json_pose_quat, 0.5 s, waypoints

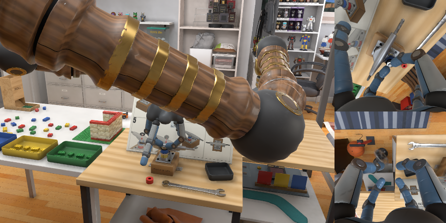R 656 -598 162, 0 0 -100, 69 72 0, 50, tips 0 -35 179, 35 0 178, 0 35 178, -35 0 178. L 688 -293 92, 0 0 -100, -22 -98 0, 11, tips 0 15 162, 125 0 172, -1 -15 163, -134 0 168. Base. Camera -174 -537 543, 91 25 -34, 27 -96 2
{"right": {"position": [0.656, -0.598, 0.162], "rotation": [0.001, 0.373, 0.928, 0.001], "gripper": 0.050, "thumb": [0.000, -0.035, 0.179], "index": [0.035, 0.000, 0.178], "middle": [0.000, 0.035, 0.178], "ring": [-0.035, 0.000, 0.178]}, "left": {"position": [0.688, -0.293, 0.092], "rotation": [0.001, 0.994, -0.110, 0.003], "gripper": 0.011, "thumb": [0.000, 0.015, 0.162], "index": [0.125, 0.000, 0.172], "middle": [-0.001, -0.015, 0.163], "ring": [-0.134, 0.000, 0.168]}, "base": [0.000, 0.000, 0.000]}

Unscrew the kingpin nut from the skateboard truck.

{"right": {"rotation": [0.001, 0.372, 0.928, 0.001], "index": [0.035, 0.000, 0.179], "middle": [0.000, 0.035, 0.179], "ring": [-0.035, 0.000, 0.179]}, "left": {"position": [0.688, -0.292, 0.092], "rotation": [0.001, 0.996, -0.085, 0.000], "gripper": 0.008, "thumb": [0.000, 0.014, 0.162], "index": [0.125, 0.000, 0.173], "middle": [-0.001, -0.014, 0.162]}}
